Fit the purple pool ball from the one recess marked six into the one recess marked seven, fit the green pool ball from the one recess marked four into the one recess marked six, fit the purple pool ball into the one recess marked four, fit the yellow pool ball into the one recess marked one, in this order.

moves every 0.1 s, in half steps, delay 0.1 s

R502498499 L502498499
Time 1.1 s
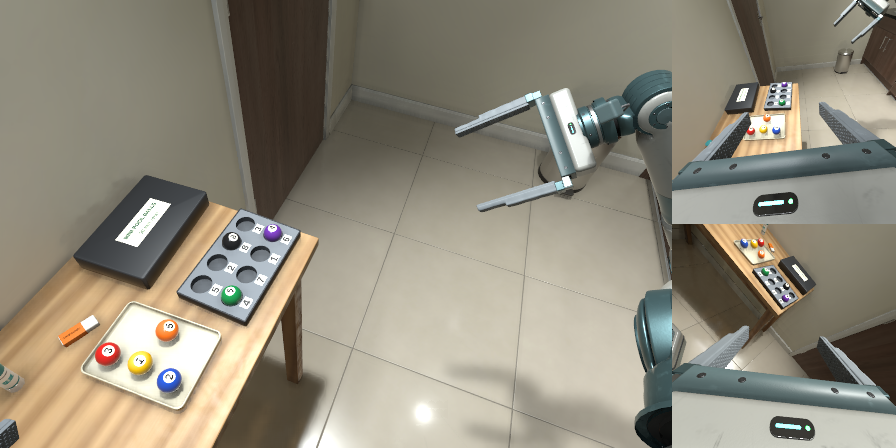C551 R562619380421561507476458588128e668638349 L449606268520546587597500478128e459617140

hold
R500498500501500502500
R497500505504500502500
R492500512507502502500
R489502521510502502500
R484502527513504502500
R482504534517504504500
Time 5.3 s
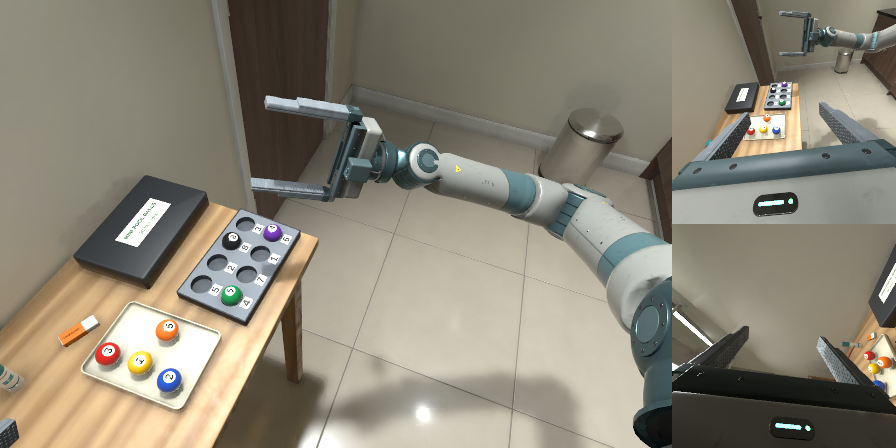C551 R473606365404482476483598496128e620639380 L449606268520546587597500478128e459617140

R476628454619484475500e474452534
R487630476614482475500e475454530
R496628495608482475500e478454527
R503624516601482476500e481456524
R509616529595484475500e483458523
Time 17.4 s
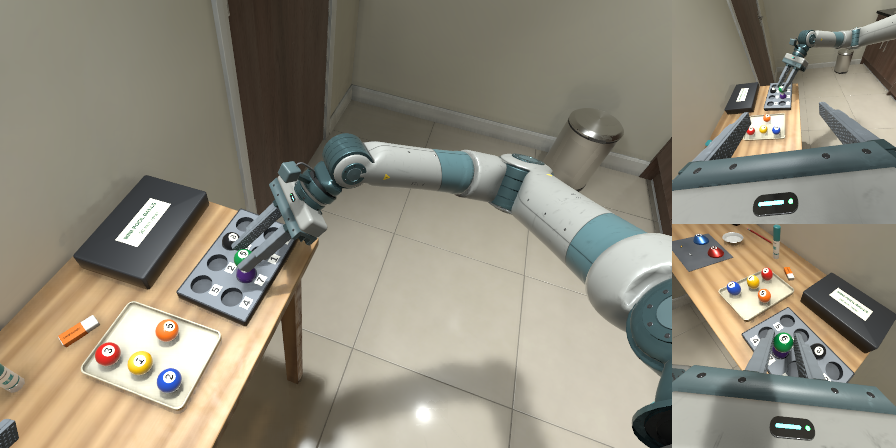C551 R466659361431567472463501593036e596630388 L449606268520546587597500478128e459617140

R549520619501518502500
R540520598500514500500
R531518574
R520516547502506499500
R510512523
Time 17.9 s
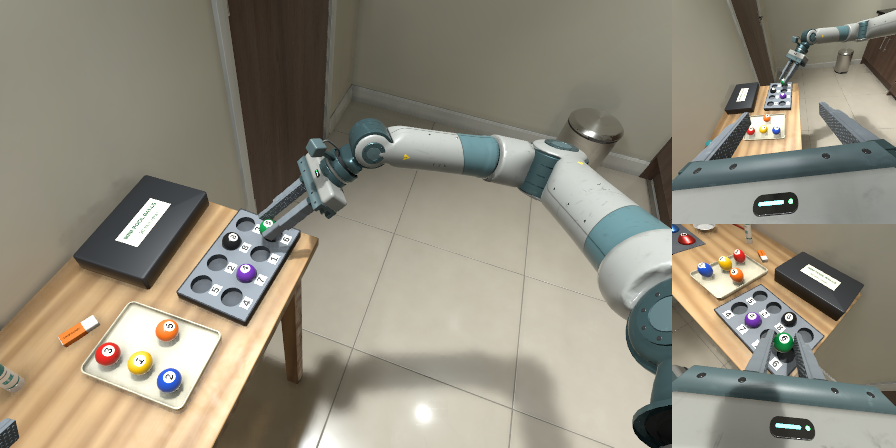C551 R473663380429567478471500596036e606624390 L449606269520546587597500478128e459617140

hold
hold
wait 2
R503508497
R503520497
R503528497
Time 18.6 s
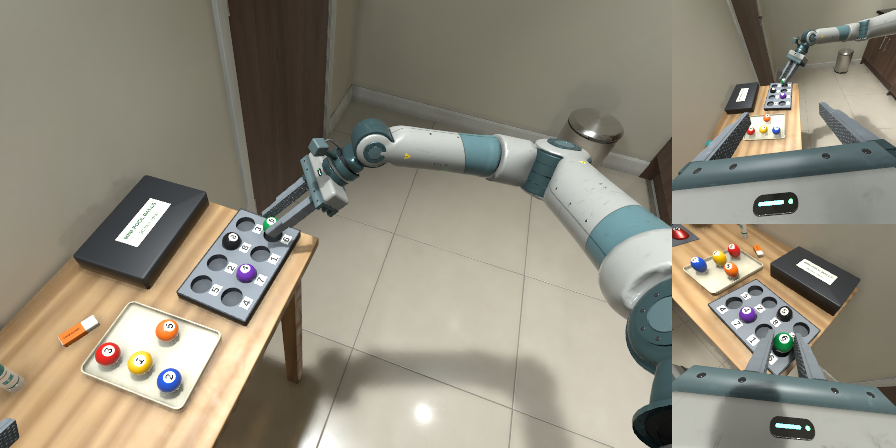C551 R474665381429567479472500596036e607625390 L449606269520546587597500478128e459617140

R502528499
R502524499
R502518499
hold
R502502499500500500510
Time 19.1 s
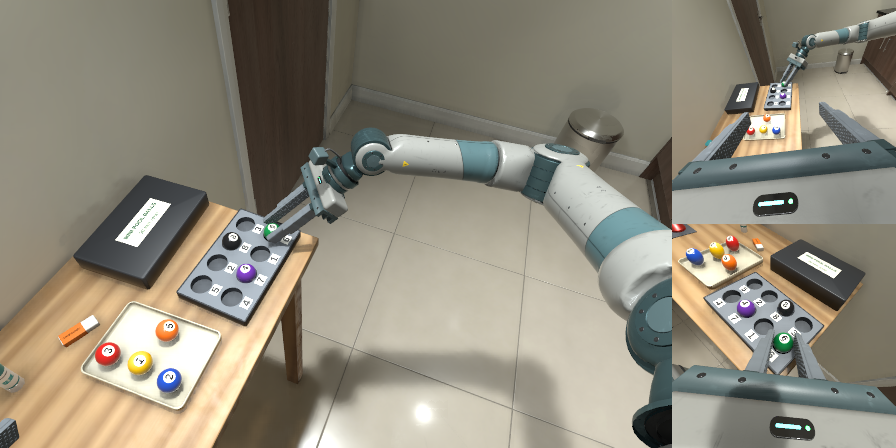C551 R474670381429567479472500596036e607627389 L449606269520546587597500478128e459617140

R500500497500500500508
hold
hold
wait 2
R507484499
R510470496
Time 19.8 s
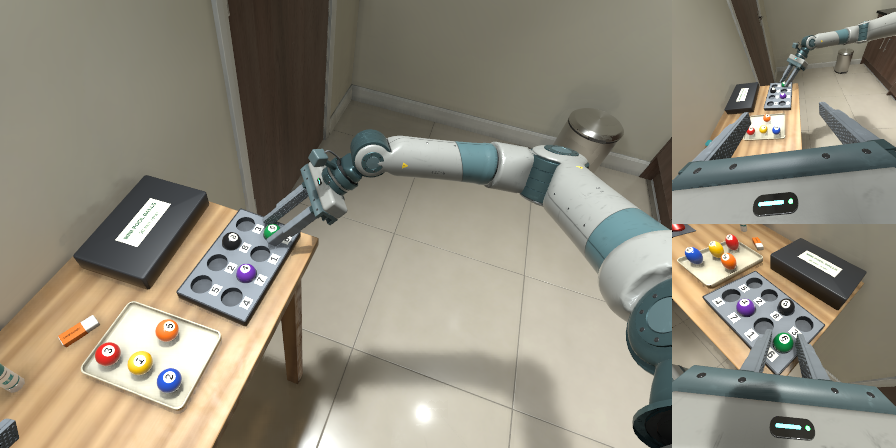C551 R474670381429567479472500596044e607627389 L449606268520546587597500478128e459617140

R510452484
R504446462
R492450433
R482462407500500500504
R474474395
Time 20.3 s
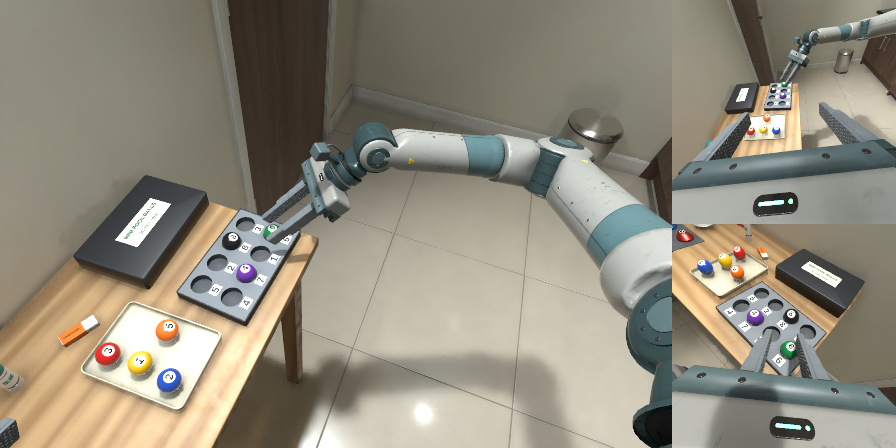C551 R474662374429567479472500596049e606624390 L449606269520546587597500478128e459617140

R474484400
R477490419
R484494439
R490496461
R496496477
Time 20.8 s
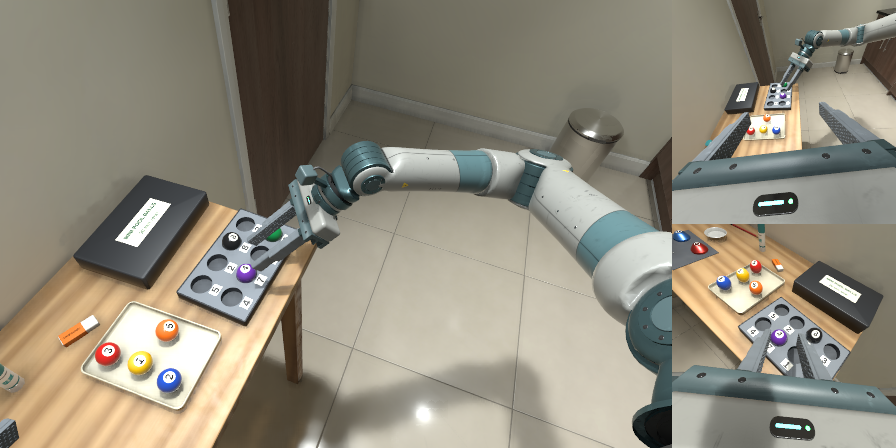C551 R469660359429567479472500596048e600630388 L449606268520546587597500478128e459617140

hold
R501498492
hold
hold
hold
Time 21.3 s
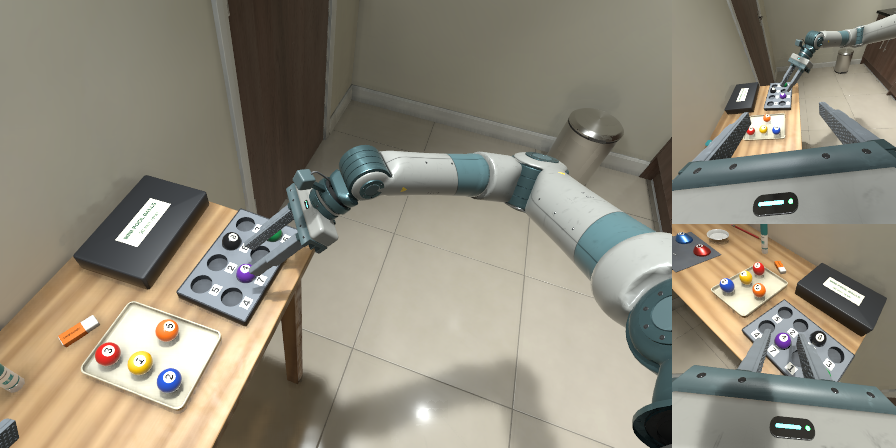C551 R469660357429567479472500596048e599631388 L449606268520546587597500478128e459617140

R502498499
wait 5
R502500499
hold
hold
R492506497
R483516493
R474530491
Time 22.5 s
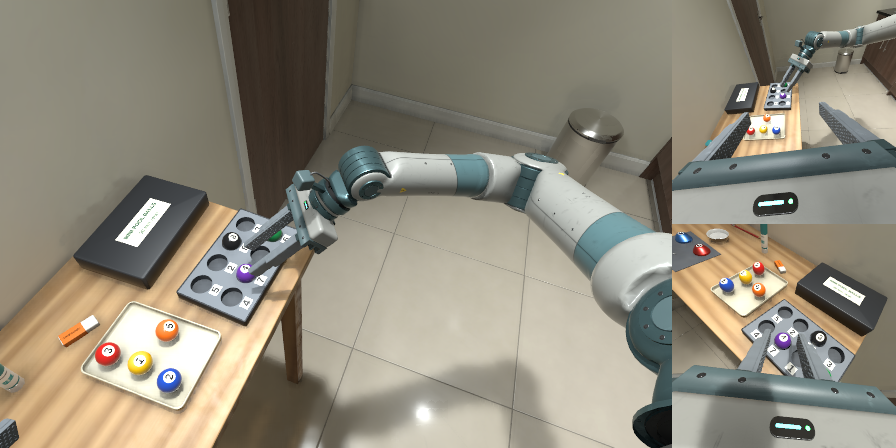C551 R468661357429567479472500596048e598632387 L449606268520546587597500478128e459617140

R471540491501500502500
R478542493
R486536496
R495526497
R499518498
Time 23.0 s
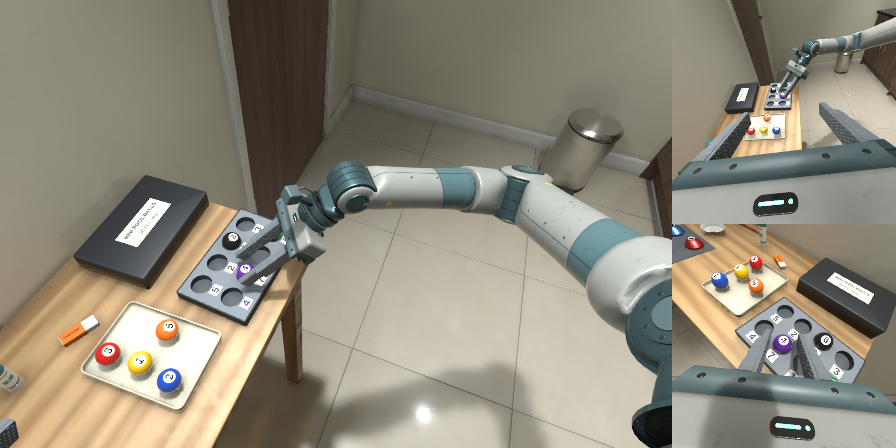C551 R464669356429567479472500596048e595637385 L449606268520546587597500478128e459617140

R500510497
hold
hold
hold
R502498499500500500481
hold
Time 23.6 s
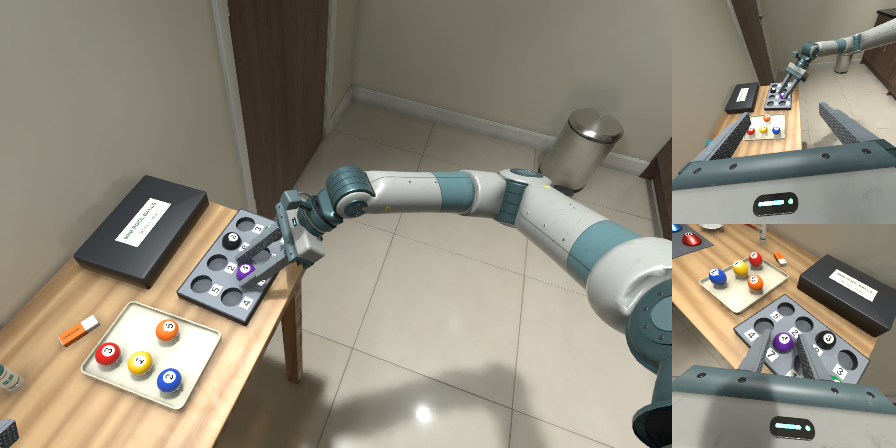C551 R464670356429567479472500596048e595638384 L449606268520546587597500478128e459617140

hold
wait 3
R502484499500500500504
R502470496
R495454483
R490450464
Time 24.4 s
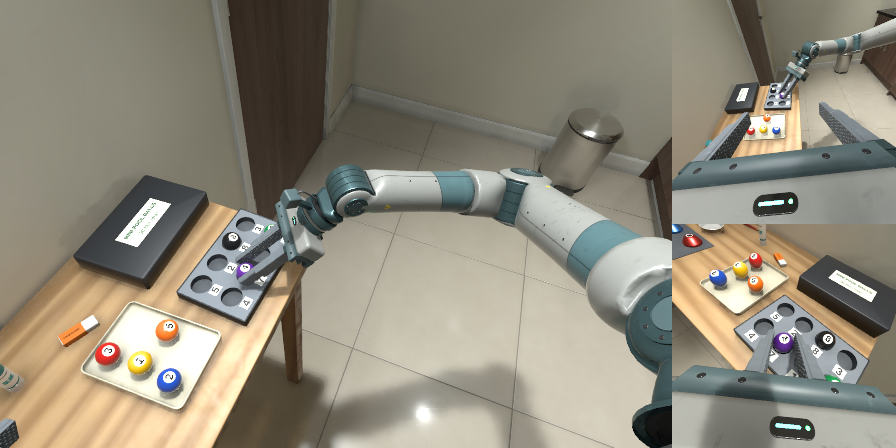C551 R464668356429567479472500596036e594637385 L449606268520546587597500478128e459617140

R481460445
R476476433
R477492438
R482502452
R491506471
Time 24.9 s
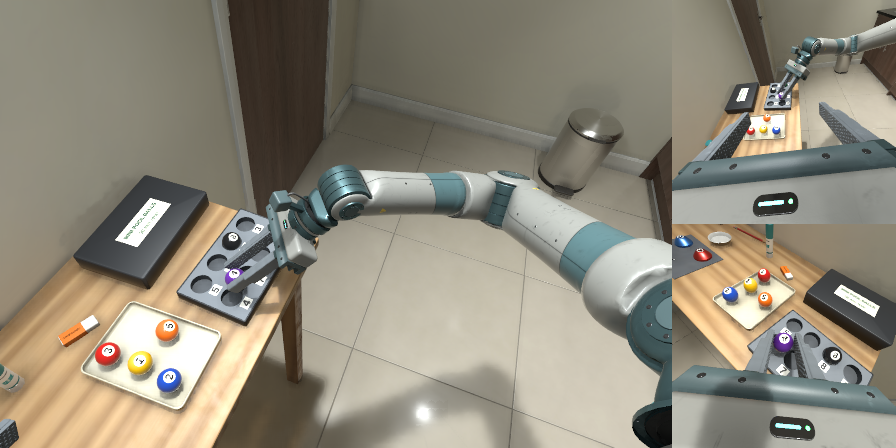C551 R460663346429567479472500596036e586641382 L449606268520546587597500478128e459617140

R497506484
hold
R502502499
hold
hold
